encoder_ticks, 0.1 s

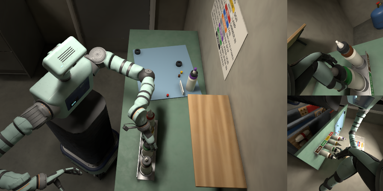R joints -30 78 53 122 146 -59 -94, 406 -378 247, 84 9 -53, -10 99 0, 81, tips 13 -10 103, 18 89 104, 3 90 105. L joints 90 31 -56 89 84 -100 85, 579 -24 180, 0 0 -100, -95 30 0, 58, tips 12 -4 105, 21 -75 105, 5 -74 105. Torso joints 204. Base. Camera 792 -420 1306, -29 47 -83, 85 53 0
1702,2937,2655,3437,3713,1378,974,81,13,-10,103,18,89,104,3,90,105,3068,2402,1415,3061,3005,905,3018,58,12,-4,105,21,-75,105,5,-74,105,204,0,0,2048

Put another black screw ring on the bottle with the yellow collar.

1702,2937,2655,3437,3713,1377,974,81,13,-10,103,18,89,104,3,90,105,3076,2404,1418,3061,3016,897,3020,58,12,-4,105,20,-74,105,5,-73,106,204,0,0,2048
